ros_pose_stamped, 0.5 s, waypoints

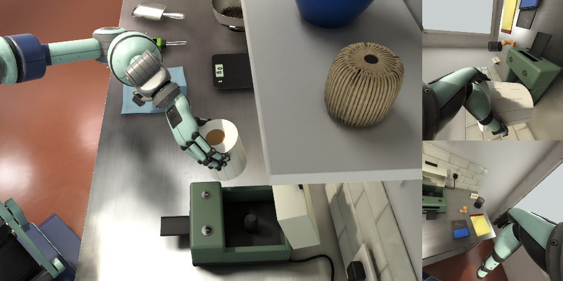R 382 47 407, 0 0 -100, 100 0 0, 96, tips 15 -12 123, 21 106 124, 4 106 125, -13 107 122. L 535 488 222, 53 57 -63, -72 69 2, 93, tips 15 10 123, 21 -98 126, 4 -98 125, -12 -95 122. Camera 915 84 923, -44 45 -78, 73 68 -2
right_pose: {position: {x: 0.3823, y: 0.0466, z: 0.4074}, orientation: {x: 0.708, y: 0.706, z: -0.001, w: 0.001}}
right_gripper: {position: 0.0960}
right_thumb: {thumb_x: 0.0149, thumb_y: -0.0120, thumb_z: 0.1231}
right_index: {index_x: 0.0211, index_y: 0.1056, index_z: 0.1242}
right_middle: {middle_x: 0.0039, middle_y: 0.1063, middle_z: 0.1253}
right_ring: {ring_x: -0.0126, ring_y: 0.1067, ring_z: 0.1216}
left_pose: {position: {x: 0.5345, y: 0.4878, z: 0.2216}, orientation: {x: -0.350, y: 0.832, z: 0.175, w: 0.392}}
left_gripper: {position: 0.0927}
left_thumb: {thumb_x: 0.0153, thumb_y: 0.0097, thumb_z: 0.1231}
left_index: {index_x: 0.0212, index_y: -0.0979, index_z: 0.1258}
left_middle: {middle_x: 0.0042, middle_y: -0.0981, middle_z: 0.1254}
left_ring: {ring_x: -0.0125, ring_y: -0.0955, ring_z: 0.1217}

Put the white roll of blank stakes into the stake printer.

right_pose: {position: {x: 0.3814, y: 0.0460, z: 0.4075}, orientation: {x: 0.708, y: 0.706, z: 0.000, w: 0.000}}
left_pose: {position: {x: 0.6195, y: 0.4383, z: 0.2065}, orientation: {x: -0.340, y: 0.812, z: 0.189, w: 0.434}}
left_gripper: {position: 0.0777}
left_thumb: {thumb_x: 0.0111, thumb_y: -0.0203, thumb_z: 0.1261}
left_index: {index_x: 0.0201, index_y: -0.0743, index_z: 0.1277}
left_middle: {middle_x: 0.0039, middle_y: -0.0865, middle_z: 0.1255}
left_ring: {ring_x: -0.0118, ring_y: -0.0871, ring_z: 0.1222}
